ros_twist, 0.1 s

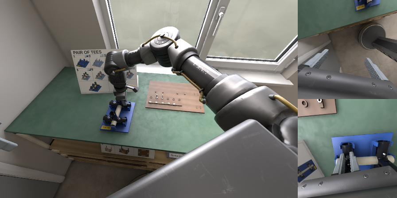R 589 -89 77, 0 0 -100, -92 40 0, 15. L 420 290 333, 0 0 -100, -87 -50 0, 110. Base. Camera 120 -33 656, 57 -27 -77, -43 -90 0

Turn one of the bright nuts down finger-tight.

right_twist: {linear: {x: 0.003, y: 0.000, z: -0.004}, angular: {x: 0.02, y: 0.08, z: -0.09}}
right_gripper: {position: 0.009}
left_twist: {linear: {x: 0.000, y: 0.000, z: 0.000}, angular: {x: 0.00, y: 0.00, z: 0.00}}
left_gripper: {position: 0.110}
cmd_vel: {linear: {x: 0.000, y: 0.000}, angular: {z: 0.00}}
